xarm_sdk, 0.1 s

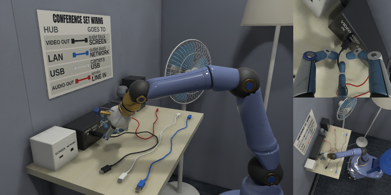R 622 146 58, 64 -13 -76, 17 -94 30, 22, tips 0 -19 132, 16 10 132, -16 9 133. Base. Camera 156 792 441, 40 -87 -30, -91 -42 0
arm.set_servo_cartesian([621.8, 146.4, 58.5, 158.1, -35.1, 23.4])
arm.set_gripper_position(130)
arm.move_thumb(0.0, -18.6, 132.5)
arm.move_index(16.4, 9.7, 132.5)
arm.move_middle(-16.5, 9.4, 132.9)
base.move(0.0, 0.0, 0.0)

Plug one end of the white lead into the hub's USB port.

arm.set_servo_cartesian([605.7, 147.5, 77.0, 153.0, -38.5, 29.0])
arm.set_gripper_position(133)
arm.move_thumb(0.0, -18.8, 132.4)
arm.move_index(16.7, 10.0, 132.4)
arm.move_middle(-16.8, 9.5, 132.8)
base.move(-0.1, 0.0, 0.0)
